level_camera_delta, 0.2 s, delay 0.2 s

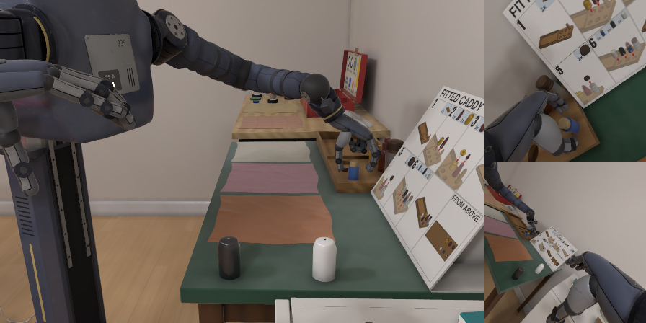R -182 118 445, 43 87 24, 75 -50 43, 96, tips 15 -12 123, 21 106 124, 4 106 125, -13 107 122, -28 104 102. L 277 337 1038, 0 100 0, -100 0 6, 54, tips 15 -12 124, 24 -82 125, 7 -82 125, -10 -40 66, -22 -39 59. Base. Camera 1150, -1 29 96, 100 3 0

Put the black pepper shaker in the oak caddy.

R500500500 L500470500500500500501t500500500i500500500m500500500r500500499l500500500 B500500500
